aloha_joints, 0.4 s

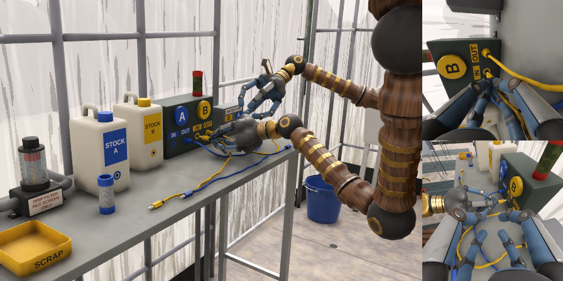R joints 68 51 -74 106 97 -73 87, 682 -198 144, 22 82 -53, 59 -54 -60, 43, tips 0 -32 179, 31 0 179, 0 31 178, -32 0 179. L joints 79 -17 -108 110 -53 -49 76, 720 -47 56, 95 8 -30, -16 -70 -69, 0, tips 0 10 178, 8 0 181, -1 -8 180, -10 -1 176. Torso joints 304. Base. Camera -87 1067 462, 57 -77 -29, -80 -60 2
[1.373, -0.303, -1.877, 1.925, -0.916, -0.862, 1.328, 0.00, 0.000, 0.010, 0.178, 0.008, 0.000, 0.181, -0.001, -0.008, 0.180, -0.010, -0.001, 0.176, 1.194, 0.891, -1.283, 1.853, 1.697, -1.272, 1.510, 0.22, 0.000, -0.032, 0.179, 0.031, 0.000, 0.179, 0.000, 0.031, 0.178, -0.032, 0.000, 0.179, 0.304, 0.000, 0.000, 0.000]

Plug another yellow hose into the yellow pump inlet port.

[1.423, -0.328, -1.896, 1.903, -0.907, -0.837, 1.299, 0.00, 0.000, -0.024, 0.152, -0.044, 0.000, 0.132, 0.000, 0.041, 0.132, 0.032, 0.000, 0.138, 1.194, 0.891, -1.283, 1.853, 1.697, -1.272, 1.510, 0.22, 0.000, -0.031, 0.179, 0.031, 0.000, 0.179, 0.000, 0.031, 0.178, -0.031, 0.000, 0.179, 0.304, 0.000, 0.000, 0.000]
